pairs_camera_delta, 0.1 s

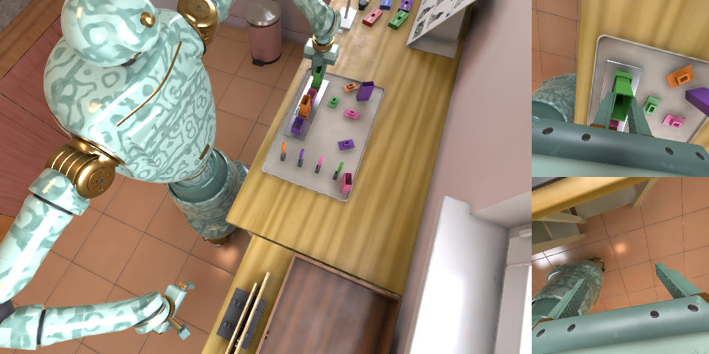R -261 390 838, 7 36 93, -44 85 -30, 110. L 193 -388 1019, 7 37 93, 92 34 -20, 23. Base. Camera 1696, -7 -36 -93

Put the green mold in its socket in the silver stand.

R: position x=+0 y=+0 z=+0 | L: position x=+1 y=+5 z=+12 rotation rx=-0.1 ry=+0.1 rz=+0.0 grip=-3 | base forward=+0 left=+0 turn_left=+0.0
